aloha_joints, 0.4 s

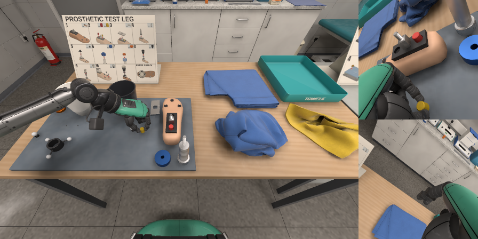R joints 132 19 -81 56 -97 95 -144, 602 -108 1296, 0 0 -100, 100 0 0, 96, tips 15 -9 124, 23 103 125, 6 103 126, -10 40 66, -22 39 60. L joints 58 60 -61 113 86 -57 -28, 455 135 841, 0 0 -100, -34 94 0, 4, tips 15 -32 125, 16 -58 126, 7 -44 67, -10 -40 59, -21 -40 54. Torso joints 223. Base. Head 0 42. Camera 147 0 1267, 64 0 -77, 0 -100 0
[1.020, 1.048, -1.065, 1.965, 1.503, -0.993, -0.481, 0.04, 0.015, -0.032, 0.125, 0.016, -0.058, 0.126, 0.007, -0.044, 0.067, -0.010, -0.040, 0.059, -0.021, -0.040, 0.054, 2.310, 0.340, -1.409, 0.977, -1.694, 1.661, -2.514, 1.00, 0.015, -0.009, 0.124, 0.023, 0.103, 0.125, 0.006, 0.103, 0.126, -0.010, 0.040, 0.066, -0.022, 0.039, 0.060, 0.223, 0.000, 0.000, 0.000, 0.000, 0.732]

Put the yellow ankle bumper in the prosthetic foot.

[1.159, 0.888, -1.034, 1.897, 1.572, -1.177, -0.512, 0.00, 0.016, -0.040, 0.123, 0.017, -0.050, 0.123, 0.007, -0.044, 0.064, -0.010, -0.041, 0.059, -0.021, -0.041, 0.053, 2.309, 0.341, -1.409, 0.976, -1.694, 1.660, -2.515, 1.00, 0.015, -0.009, 0.124, 0.024, 0.102, 0.125, 0.006, 0.103, 0.126, -0.010, 0.040, 0.066, -0.021, 0.039, 0.060, 0.223, 0.000, 0.000, 0.000, 0.000, 0.732]
